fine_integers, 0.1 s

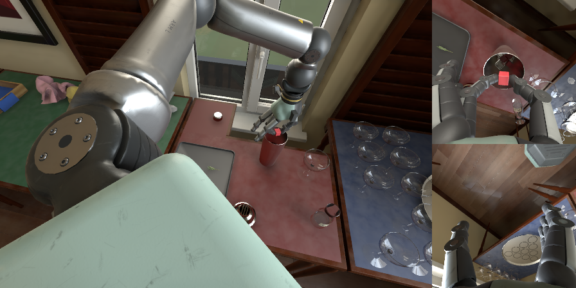R 424 -541 1082, 0 0 -100, 0 100 0, 126, tips 0 -75 145, 23 74 147, 0 74 147, -23 74 147. L 559 287 939, -1 0 -100, 88 -47 -1, 14, tips 0 16 144, 23 -83 142, 0 -16 146, -23 -85 142. Base. Head 52 53. Camera 100 57 1484, 37 47 -80, 79 -62 0
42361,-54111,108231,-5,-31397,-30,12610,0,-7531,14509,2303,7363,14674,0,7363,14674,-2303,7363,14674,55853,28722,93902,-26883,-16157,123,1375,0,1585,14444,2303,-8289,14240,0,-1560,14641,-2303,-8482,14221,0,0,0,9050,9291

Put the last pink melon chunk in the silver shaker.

42383,-54117,108231,-5,-31407,-17,12610,0,-7528,14510,2303,7360,14675,0,7360,14675,-2303,7360,14675,55846,28756,93895,-26888,-16161,128,1044,0,1885,14644,2303,-8589,14140,0,-1660,14741,-2303,-8782,14021,3,-2,-3,9047,9291
